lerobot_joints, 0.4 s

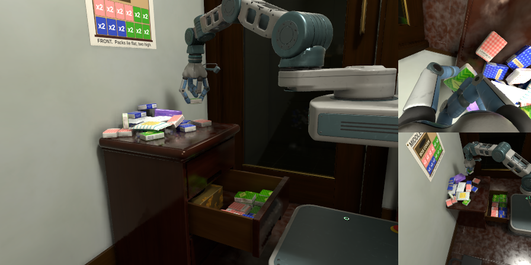R joints -28 55 57 52 1 64 -86, 703 -175 663, 12 -7 -99, 52 85 0, 37, tips 0 -28 158, -23 0 97, 0 28 158, 15 0 129. Torso joints 354. Base. Camera 45 853 793, 52 -83 -23, -85 -52 -4
{"j1.pos": -28.0, "j2.pos": 54.5, "j3.pos": 56.7, "j4.pos": 51.8, "j5.pos": 1.2, "j6.pos": 63.6, "j7.pos": -86.2, "grip.pos": 23, "thumb_x.pos": 0.0, "thumb_y.pos": -27.6, "thumb_z.pos": 158.0, "index_x.pos": -22.8, "index_y.pos": 0.0, "index_z.pos": 96.8, "middle_x.pos": 0.0, "middle_y.pos": 28.3, "middle_z.pos": 158.2, "ring_x.pos": 14.9, "ring_y.pos": 0.0, "ring_z.pos": 129.4, "t1.pos": 354.2, "forward.pos": 0.0, "left.pos": 0.0, "turn_left.pos": 0.0}

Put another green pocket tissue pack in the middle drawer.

{"j1.pos": -30.8, "j2.pos": 57.9, "j3.pos": 56.1, "j4.pos": 52.7, "j5.pos": 1.0, "j6.pos": 63.4, "j7.pos": -87.1, "grip.pos": 21, "thumb_x.pos": 0.0, "thumb_y.pos": -26.7, "thumb_z.pos": 157.0, "index_x.pos": -23.6, "index_y.pos": 0.0, "index_z.pos": 98.1, "middle_x.pos": 0.0, "middle_y.pos": 25.3, "middle_z.pos": 157.6, "ring_x.pos": 17.4, "ring_y.pos": 0.0, "ring_z.pos": 126.8, "t1.pos": 352.9, "forward.pos": 0.0, "left.pos": 0.0, "turn_left.pos": 0.0}
